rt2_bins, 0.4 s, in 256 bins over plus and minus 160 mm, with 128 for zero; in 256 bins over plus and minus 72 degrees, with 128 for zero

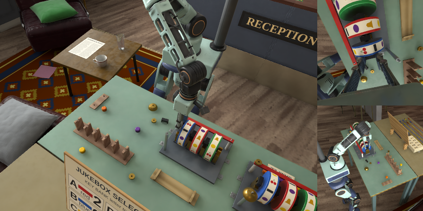R 422 154 132, -1 0 -100, 100 -7 -1, 33. Base. Camera 941 279 855, -59 -27 -76, -46 88 5

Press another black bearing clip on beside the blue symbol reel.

0 128 128 120 128 128 128 211 128 128 128
